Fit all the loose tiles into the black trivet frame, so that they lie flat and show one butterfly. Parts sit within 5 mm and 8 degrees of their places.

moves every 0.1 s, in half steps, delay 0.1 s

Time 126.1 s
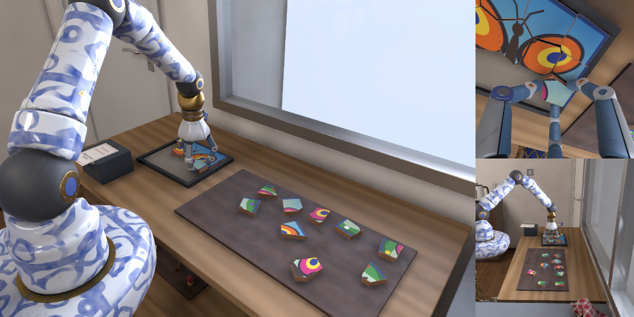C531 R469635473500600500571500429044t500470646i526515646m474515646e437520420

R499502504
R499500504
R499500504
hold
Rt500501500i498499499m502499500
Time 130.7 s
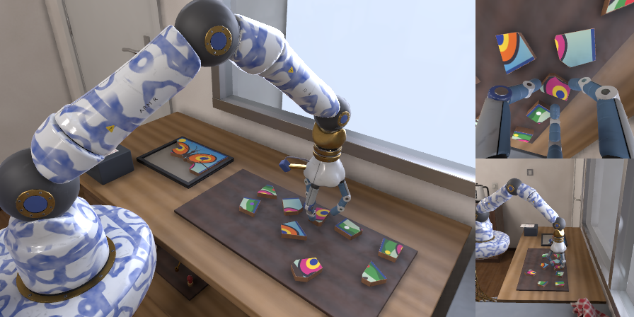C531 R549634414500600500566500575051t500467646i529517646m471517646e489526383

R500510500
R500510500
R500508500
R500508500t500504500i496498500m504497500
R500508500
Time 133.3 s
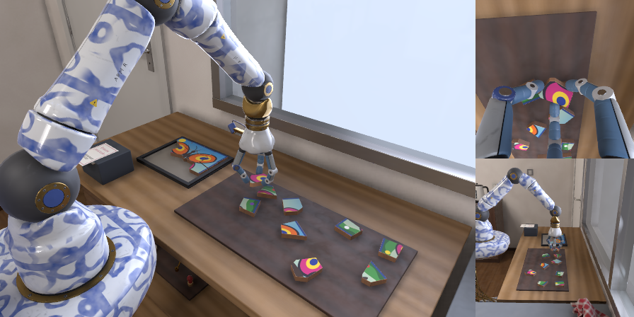C531 R509628443500600500598500519040t500472646i525514646m476513646e466514400

R397500577502550502500
R395498577502550502500
R397498575500550500500
R397500577500552500500
R399504575502550500500e444516536
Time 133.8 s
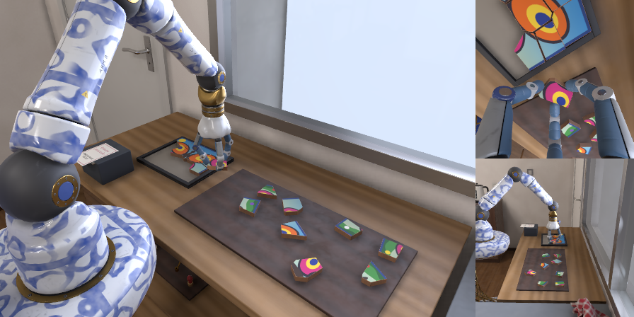C531 R481628464500600500596500472040t500472646i525514646m476513646e448514411

R402508572502548500500e448520536
R416514562502542502500
R436520547500532502500
R461522528500520500500
R482518513
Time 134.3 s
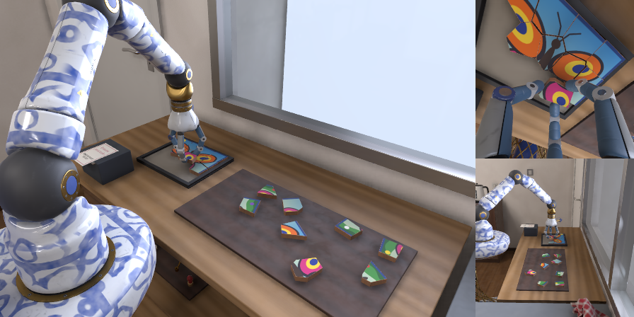C531 R459631480500600499579500439040t500472646i525514646m476513646e434520421

R495510505502502500500
hold
hold
hold
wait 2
R498500498500502500500
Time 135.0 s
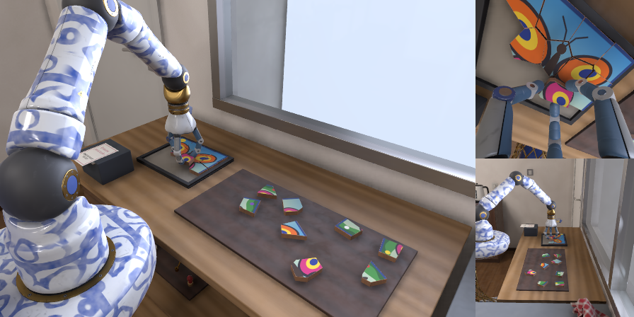C531 R458633482500600500578500437040t500472646i525514646m476513646e433521423

R496502497
R494502497
R496502497
R498504498
R500508498
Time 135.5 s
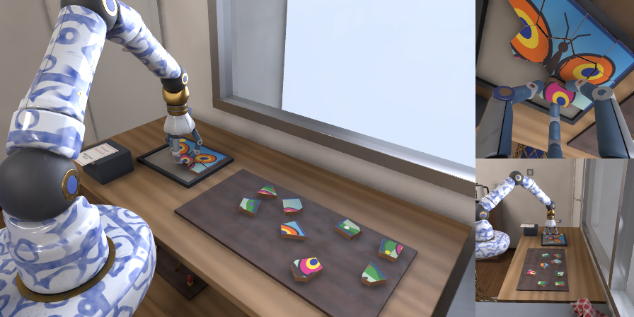C531 R457634481500600500577500436040t500472646i525514646m476513646e432521423

R502508500
R502504502m503499500
R502502502
R502500502
Rt500501499i498499499m502499499
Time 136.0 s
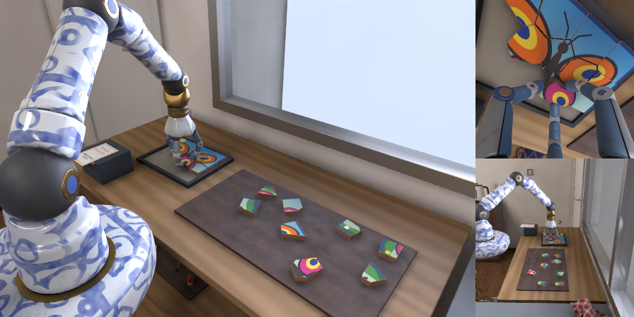C531 R457636481500600500577500436040t500472646i524514646m476514647e433522423

Rt500499500i501500500m500500499
hold
Rt500498500i502501500m499501499
Rm499501500
Rt500499500
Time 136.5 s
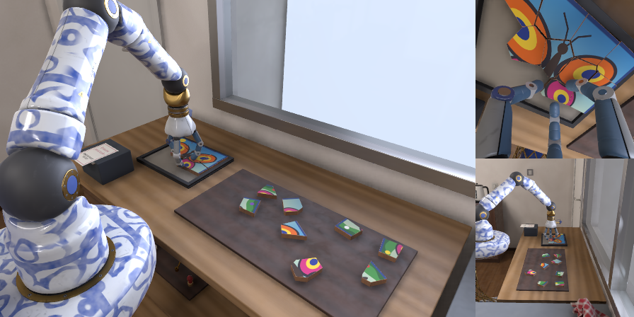C531 R458636481500600500577500436043t500470646i526515646m475514646e433522423

hold
hold
R500490500
R500480498t500497500i503502500m497502500
R505472495500496500500t500491500i507504500m492505500
R512470488500488500500
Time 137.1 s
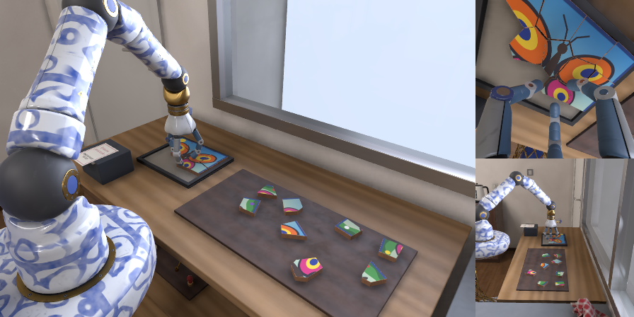C531 R458634481500600500577500436045t500469646i527515646m474515646e433521422

R529476468500468500500i505503500
R549486445498446500500
R569492424500424500500
R581496409500408500500
R588498402498402500500
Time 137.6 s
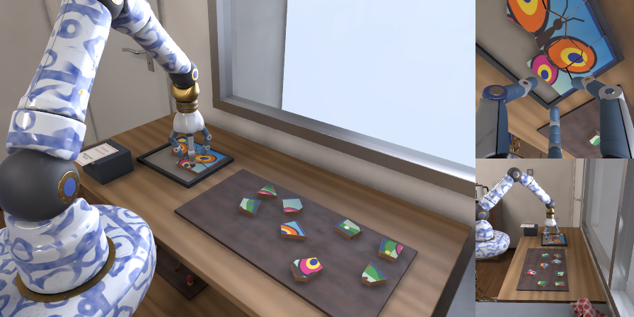C531 R468629470500600500596500471062t500461646i534519646m466520646e440514414

R590500401498398500500
R591500399500398500500
R591500399500398500500
R586502404498402500500
R581508411498408500500
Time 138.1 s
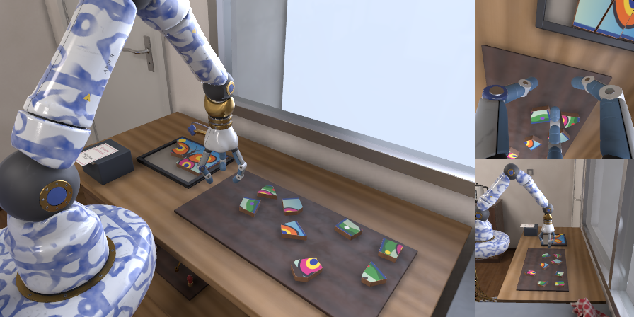C531 R492629443500600501580500560062t500461646i534519646m466520646e459508397

R566514427498426500500
R546516449500448500500
R525514471500470498500
R510512487498488498500
R502506498
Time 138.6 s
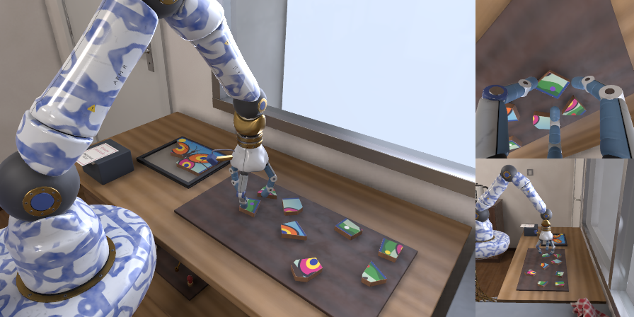C531 R507632426500600500532500595062t500461646i534519646m466520646e471510387

R500502500500500500500
R500500500
hold
hold
hold
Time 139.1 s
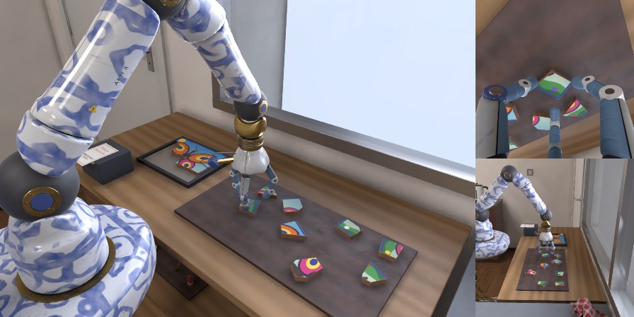C531 R508633426500600500532500595062t500461646i534519646m466520646e471510387

hold
R500502500
R500506500
R500510500
R500510500
R500508500
R500508500
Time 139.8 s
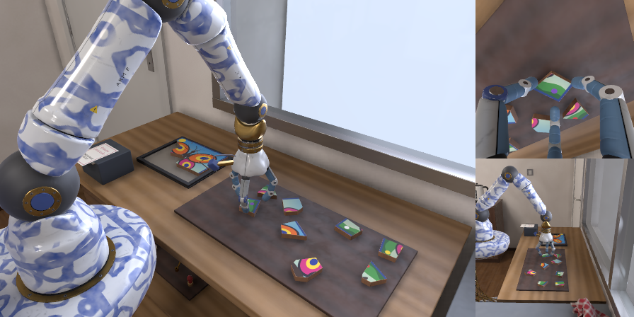C531 R508635426500600500532500595062t500461646i534519646m466520646e472511388

R500510500
R500510500t500502500i498499500m502499500
R500508500t500504500i496498500m504498500
R500508500
Rt500504500i496498500m504498500
